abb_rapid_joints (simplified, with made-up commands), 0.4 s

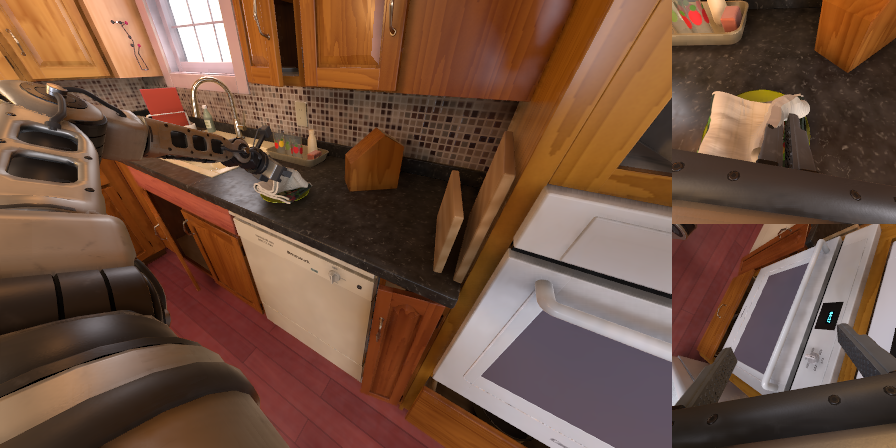R joints 151 87 -111 66 -55 114 -147, 341 -515 1230, 34 62 -71, 42 57 71, 110. L joints -32 108 3 77 -51 10 -33, 539 612 1023, 82 14 -56, 2 -97 -22, 5. Torso joints 432. Head 39 36. Camera 108 55 1320, 63 51 -59, 63 -78 0
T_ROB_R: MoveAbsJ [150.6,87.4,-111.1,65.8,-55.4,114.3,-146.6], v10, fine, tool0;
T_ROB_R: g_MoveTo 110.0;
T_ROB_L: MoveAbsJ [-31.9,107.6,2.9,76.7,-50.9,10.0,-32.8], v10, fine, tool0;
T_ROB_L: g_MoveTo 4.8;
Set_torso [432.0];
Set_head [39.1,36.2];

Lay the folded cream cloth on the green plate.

T_ROB_L: MoveAbsJ [-33.4,108.3,2.2,78.1,-51.5,7.1,-32.7], v30, fine, tool0;
T_ROB_L: g_MoveTo 4.2;
Set_head [39.0,36.2];
